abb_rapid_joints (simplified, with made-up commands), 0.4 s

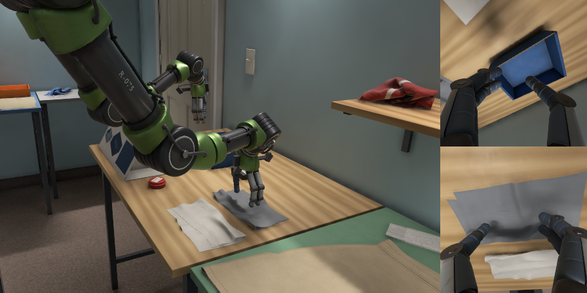R joints -19 28 64 38 -79 106, 605 31 41, 0 0 -100, 0 -100 0, 82, tips 0 -49 145, 12 50 147, -12 50 147. L joints 18 26 90 -18 -74 -148, 658 436 187, 14 0 -99, 65 75 9, 40, tips 0 29 146, 12 -28 147, -12 -28 147. Torso joints 648. Base. Camera 22 -824 537, 47 82 -32, 87 -49 3
T_ROB_R: MoveAbsJ [-19.1,27.8,63.5,38.1,-78.8,105.6], v10, fine, tool0;
T_ROB_R: g_MoveTo 81.5;
T_ROB_R: Set_thumb [0.0,-48.9,145.2];
T_ROB_R: Set_index [11.5,49.5,146.7];
T_ROB_R: Set_middle [-11.5,49.9,146.7];
T_ROB_L: MoveAbsJ [17.9,25.9,89.8,-18.1,-73.6,-148.3], v10, fine, tool0;
T_ROB_L: g_MoveTo 39.6;
T_ROB_L: Set_thumb [0.0,29.0,145.6];
T_ROB_L: Set_index [11.5,-27.6,146.5];
T_ROB_L: Set_middle [-11.5,-27.8,146.5];
Set_torso [647.7];
Set_base [0.0,0.0,0.0];

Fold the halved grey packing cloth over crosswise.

T_ROB_R: MoveAbsJ [-18.2,27.5,62.6,38.5,-79.8,102.5], v40, fine, tool0;
T_ROB_R: g_MoveTo 68.1;
T_ROB_R: Set_thumb [0.0,-41.8,145.2];
T_ROB_R: Set_index [11.5,43.1,146.7];
T_ROB_R: Set_middle [-11.5,43.5,146.7];
T_ROB_L: g_MoveTo 39.5;
T_ROB_L: Set_thumb [0.0,29.1,145.6];
T_ROB_L: Set_index [11.5,-26.9,146.5];
T_ROB_L: Set_middle [-11.5,-27.9,146.5];
Set_base [0.2,0.1,0.0];
